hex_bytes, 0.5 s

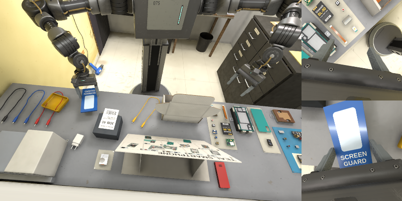R -307 665 461, 7 94 -35, -98 0 -19, 85. L 509 553 470, -30 94 -18, -52 0 85, 84. Base. Camera 1584, 6 83 55, 100 -7 0

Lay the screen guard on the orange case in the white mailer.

82B4365A89947F540C3E88008008008008008003D2800800800
